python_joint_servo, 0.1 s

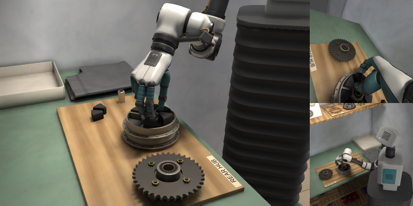R joints 13 12 106 1 -83 19, 493 -318 115, 0 1 -100, 95 -31 0, 35, tips 15 21 124, 24 72 125, 7 72 125, -10 40 66, -22 39 60. Torso joints 448. Base. Camera 1164 -125 471, -86 -25 -44, -28 96 0
arm.servo_j([0.222, 0.209, 1.850, 0.011, -1.453, 0.338])
arm.gripper.move(0.035)
arm.move_thumb(0.015, 0.021, 0.124)
arm.move_index(0.024, 0.072, 0.125)
arm.move_middle(0.007, 0.072, 0.125)
arm.move_ring(-0.010, 0.040, 0.066)
arm.move_little(-0.022, 0.039, 0.060)
torso.move(0.448)
base.move(0.000, 0.000, 0.000)

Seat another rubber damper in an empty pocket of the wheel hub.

arm.servo_j([0.255, 0.068, 1.787, -0.313, -1.506, 0.590])
arm.gripper.move(0.036)
arm.move_thumb(0.015, 0.022, 0.124)
arm.move_little(-0.021, 0.039, 0.059)
